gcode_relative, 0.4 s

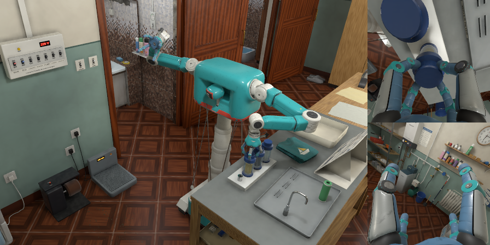R 413 -291 1446, 90 44 -7, 39 -86 -33, 126, tips 0 -73 123, 72 0 123, 0 72 123, -72 0 123. L 289 407 988, 0 0 -100, -42 91 0, 42, tips 0 28 122, 28 0 122, 0 -28 122, -27 0 123. Base. Camera 1505 1071 1996, -61 -60 -52, -71 71 2

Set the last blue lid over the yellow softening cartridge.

T2 G91 G1 X0.0 Y0.6 Z-5.4 A0.0 B0.2 C-17.6 S27.0
